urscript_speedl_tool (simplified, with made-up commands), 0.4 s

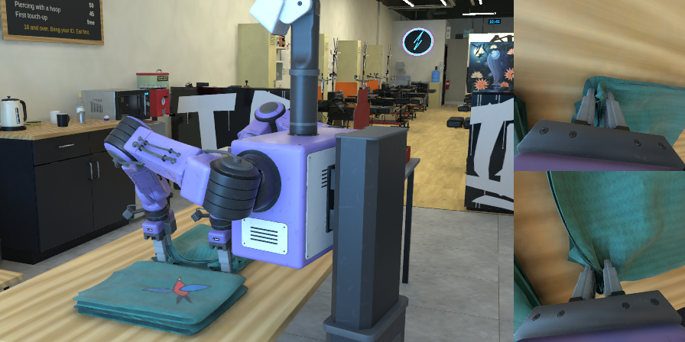R -76 528 1462, 9 97 23, 37 -24 90, 19. L -262 528 1545, 9 97 23, 37 -25 89, 19. Base. Camera 1346, 0 18 98, 100 0 0

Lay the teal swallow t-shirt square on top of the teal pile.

right: speedl(in_tool([0.000, 0.001, -0.001, 0.00, 0.01, 0.00]), a=5)
right: rq_move(204)
left: speedl(in_tool([0.001, 0.000, -0.001, -0.01, 0.00, 0.00]), a=5)
left: rq_move(204)
set_base([0.000, 0.000, 0.000])
